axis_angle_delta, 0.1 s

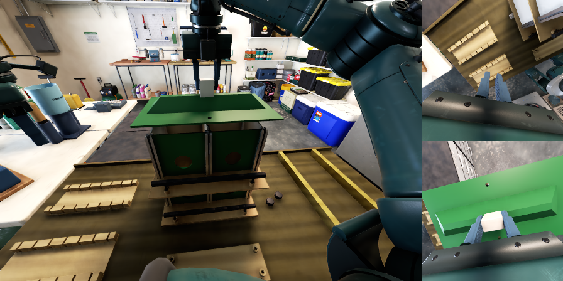R 517 -142 459, 20 -4 -98, -20 -98 0, 40. L 487 268 379, 0 -1 -100, -83 -56 0, 14. Base. Head -18 35. Camera 113 -26 562, 78 -25 -58, -30 -95 0

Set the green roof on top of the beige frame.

right position: 0.1 0.3 -1.1; rotation: 0.96 -0.06 0.28 0.1; gripper: 0.0
left position: 0.0 -0.1 0.0
base: 0.0 0.0 0.0
head: 0.1 0.0
